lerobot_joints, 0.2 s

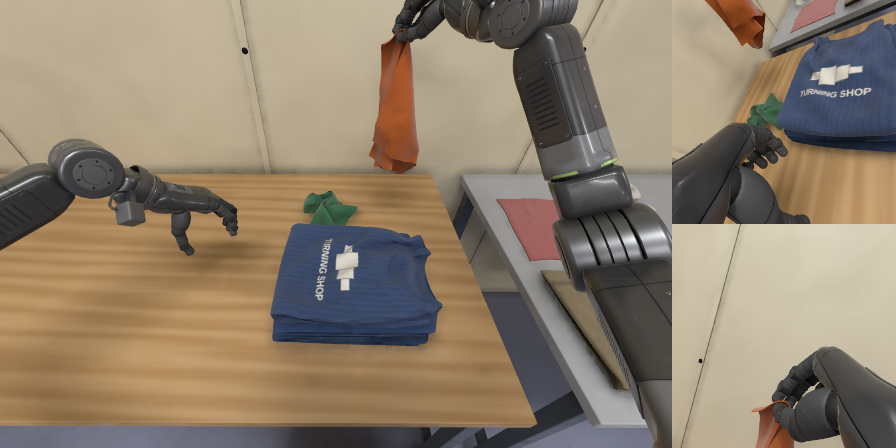R joints 80 21 -30 73 51 -53 24, 704 -118 1292, 54 54 -64, 75 4 66, 0, tips 14 43 123, 21 55 125, 4 55 125, -13 50 122, -27 53 109. L joints 78 64 -70 104 93 -62 -12, 480 244 993, -1 0 -100, -64 76 0, 69, tips 15 -5 125, 21 -89 125, 4 -89 125, -13 -89 122, -27 -89 109. Torso joints 301. Base. Head 0 41. Camera 94 -1 1397, 73 0 -69, 0 -100 0
{"right_j1.pos": 80.3, "right_j2.pos": 21.3, "right_j3.pos": -30.0, "right_j4.pos": 73.0, "right_j5.pos": 50.6, "right_j6.pos": -52.7, "right_j7.pos": 24.1, "right_grip.pos": 0, "right_thumb_x.pos": 14.5, "right_thumb_y.pos": 42.8, "right_thumb_z.pos": 122.6, "right_index_x.pos": 20.8, "right_index_y.pos": 55.2, "right_index_z.pos": 125.2, "right_middle_x.pos": 4.2, "right_middle_y.pos": 54.5, "right_middle_z.pos": 124.9, "right_ring_x.pos": -12.6, "right_ring_y.pos": 50.1, "right_ring_z.pos": 121.6, "right_little_x.pos": -27.3, "right_little_y.pos": 52.9, "right_little_z.pos": 109.4, "left_j1.pos": 77.5, "left_j2.pos": 63.8, "left_j3.pos": -70.1, "left_j4.pos": 104.4, "left_j5.pos": 93.1, "left_j6.pos": -61.8, "left_j7.pos": -12.0, "left_grip.pos": 72, "left_thumb_x.pos": 15.0, "left_thumb_y.pos": -4.7, "left_thumb_z.pos": 124.5, "left_index_x.pos": 21.3, "left_index_y.pos": -88.9, "left_index_z.pos": 125.1, "left_middle_x.pos": 3.6, "left_middle_y.pos": -89.0, "left_middle_z.pos": 125.1, "left_ring_x.pos": -13.0, "left_ring_y.pos": -89.4, "left_ring_z.pos": 122.0, "left_little_x.pos": -27.1, "left_little_y.pos": -89.3, "left_little_z.pos": 109.1, "t1.pos": 300.8, "forward.pos": 0.0, "left.pos": 0.0, "turn_left.pos": 0.0, "pan.pos": 0.0, "tilt.pos": 41.3}

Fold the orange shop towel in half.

{"right_j1.pos": 80.3, "right_j2.pos": 21.2, "right_j3.pos": -30.0, "right_j4.pos": 73.0, "right_j5.pos": 50.5, "right_j6.pos": -52.7, "right_j7.pos": 24.1, "right_grip.pos": 0, "right_thumb_x.pos": 15.5, "right_thumb_y.pos": 46.6, "right_thumb_z.pos": 121.4, "right_index_x.pos": 20.5, "right_index_y.pos": 51.6, "right_index_z.pos": 123.9, "right_middle_x.pos": 4.3, "right_middle_y.pos": 53.9, "right_middle_z.pos": 124.1, "right_ring_x.pos": -12.6, "right_ring_y.pos": 50.1, "right_ring_z.pos": 121.6, "right_little_x.pos": -27.1, "right_little_y.pos": 53.8, "right_little_z.pos": 109.4, "left_j1.pos": 77.5, "left_j2.pos": 63.9, "left_j3.pos": -70.1, "left_j4.pos": 104.3, "left_j5.pos": 93.2, "left_j6.pos": -61.8, "left_j7.pos": -12.1, "left_grip.pos": 73, "left_thumb_x.pos": 15.1, "left_thumb_y.pos": -4.6, "left_thumb_z.pos": 124.5, "left_index_x.pos": 21.3, "left_index_y.pos": -89.1, "left_index_z.pos": 125.1, "left_middle_x.pos": 3.6, "left_middle_y.pos": -89.2, "left_middle_z.pos": 125.1, "left_ring_x.pos": -13.0, "left_ring_y.pos": -89.0, "left_ring_z.pos": 122.0, "left_little_x.pos": -27.1, "left_little_y.pos": -91.3, "left_little_z.pos": 108.5, "t1.pos": 300.8, "forward.pos": -1.9, "left.pos": 37.5, "turn_left.pos": 0.0, "pan.pos": 0.1, "tilt.pos": 41.3}
